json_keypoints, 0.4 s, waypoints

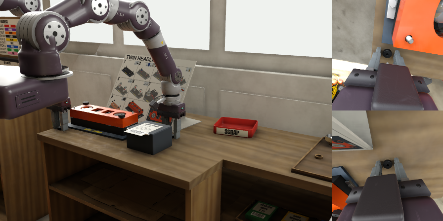R 515 -347 15, 0 0 -100, -18 -98 0, 38. L 435 105 16, 1 0 -100, -18 -98 -1, 38. Base. Camera -673 -852 470, 88 39 -27, 40 -92 -1
{"right": {"points": [514.9, -346.9, 135.2, 520.5, -319.0, 15.1, 510.3, -375.7, 15.2]}, "left": {"points": [433.8, 104.2, 136.0, 430.0, 76.1, 15.8, 440.4, 133.6, 16.2]}, "base": [0.0, 0.0, 0.000]}

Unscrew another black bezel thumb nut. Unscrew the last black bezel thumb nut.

{"right": {"points": [491.0, -273.9, 223.1, 493.6, -245.6, 103.0, 489.9, -303.1, 103.2]}, "left": {"points": [483.2, 91.4, 233.2, 479.0, 62.9, 113.1, 490.4, 120.2, 113.3]}, "base": [-0.1, 0.0, 0.000]}
